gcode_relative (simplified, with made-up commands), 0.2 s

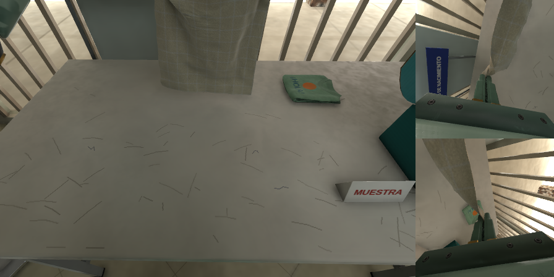R 715 -127 308, 52 -31 -80, 84 0 55, 2. L 714 117 311, 55 0 -83, -83 1 -55, 2. Base. Head 0 50. Camera 214 0 414, 64 0 -77, 0 -100 0

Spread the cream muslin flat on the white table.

T1 G91 G1 X-2.6 Y0.0 Z-12.7 A0.0 B-0.2 C0.0 S0.0
T2 G91 G1 X-2.3 Y-0.6 Z-12.8 A-0.3 B-0.2 C0.0 S0.0
